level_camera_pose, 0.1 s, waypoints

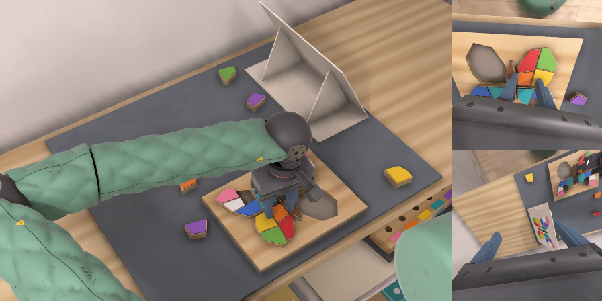R 352 662 1017, 0 100 0, -89 0 -47, 110. L 104 1031 763, 0 100 0, -92 0 -40, 37. Camera 1092, 0 75 66, 100 0 0
R588666504500600500411500453110 L526758441500600500408500460037

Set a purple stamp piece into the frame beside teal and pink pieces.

R588665504500600500411500453110 L507755439500600500403500477055
